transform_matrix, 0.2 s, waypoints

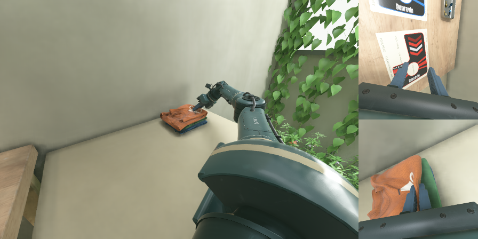R 428 -772 68, 70 5 -71, -28 -90 -34, 7. L 445 250 192, 60 -17 -78, 61 -54 58, 44. Base. Head -56 28. Camera 80 -75 407, 49 -73 -47, -83 -56 0
right matrix: 0.659 -0.281 0.698 0.428 -0.438 -0.898 0.051 -0.772 0.612 -0.339 -0.714 0.068; gripper: 0.007
left matrix: 0.520 0.611 0.597 0.445 0.826 -0.537 -0.171 0.250 0.216 0.583 -0.784 0.192; gripper: 0.044
base: 0.000 0.000 0.000
head: -0.979 0.489

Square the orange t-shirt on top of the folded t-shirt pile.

right matrix: 0.661 -0.278 0.697 0.428 -0.431 -0.901 0.049 -0.773 0.614 -0.333 -0.716 0.066; gripper: 0.005
left matrix: 0.520 0.611 0.597 0.445 0.826 -0.537 -0.171 0.250 0.216 0.582 -0.784 0.192
head: -0.978 0.489
